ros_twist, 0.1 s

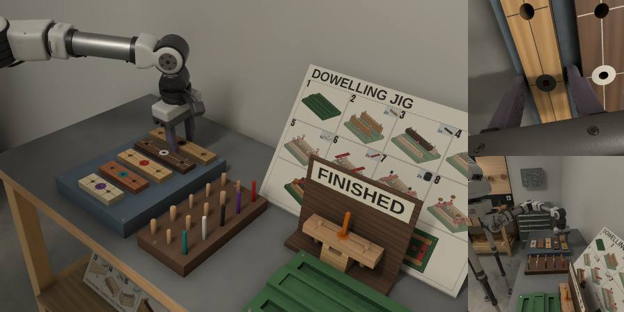R 756 -109 26, 12 -1 -99, -99 11 -12, 47. Base. Camera 43 -670 571, 73 43 -54, 53 -84 5

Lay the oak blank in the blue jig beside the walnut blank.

twist: {linear: {x: -0.026, y: -0.034, z: 0.092}, angular: {x: 0.00, y: 0.00, z: 0.00}}
gripper: {position: 0.021}
cmd_vel: {linear: {x: 0.000, y: 0.000}, angular: {z: 0.00}}
